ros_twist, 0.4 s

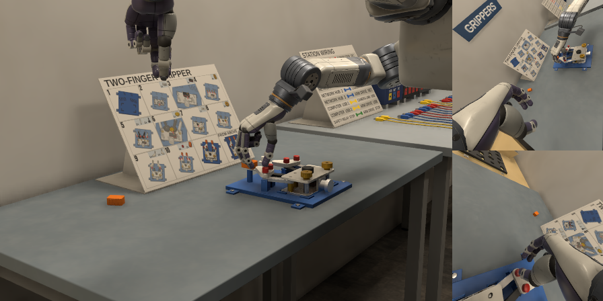R 453 131 881, 0 0 -100, 61 79 0, 19, tips 15 30 125, 24 63 126, 7 64 126, -10 40 66, -21 39 59. L 339 499 1130, 0 0 -100, -82 57 0, 29, tips 15 -25 124, 24 -69 125, 7 -69 125, -10 -41 66, -21 -39 59. Base. Camera -420 1133 1233, 68 -70 -24, -72 -69 -2

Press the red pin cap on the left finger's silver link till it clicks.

right_twist: {linear: {x: -0.001, y: 0.001, z: -0.012}, angular: {x: 0.00, y: 0.00, z: 0.00}}
right_gripper: {position: 0.019}
right_thumb: {thumb_x: 0.000, thumb_y: 0.000, thumb_z: 0.000}
right_index: {index_x: 0.000, index_y: 0.000, index_z: 0.000}
right_middle: {middle_x: 0.000, middle_y: 0.000, middle_z: 0.000}
right_ring: {ring_x: 0.000, ring_y: 0.000, ring_z: 0.000}
right_little: {little_x: 0.000, little_y: 0.000, little_z: 0.000}
left_twist: {linear: {x: 0.000, y: 0.000, z: 0.000}, angular: {x: 0.00, y: 0.00, z: 0.00}}
left_gripper: {position: 0.029}
left_thumb: {thumb_x: 0.000, thumb_y: 0.000, thumb_z: 0.000}
left_index: {index_x: 0.000, index_y: 0.000, index_z: 0.000}
left_middle: {middle_x: 0.000, middle_y: 0.000, middle_z: 0.000}
left_ring: {ring_x: 0.000, ring_y: 0.000, ring_z: 0.000}
left_little: {little_x: 0.000, little_y: 0.000, little_z: 0.000}
cmd_vel: {linear: {x: 0.000, y: 0.000}, angular: {z: 0.000}}
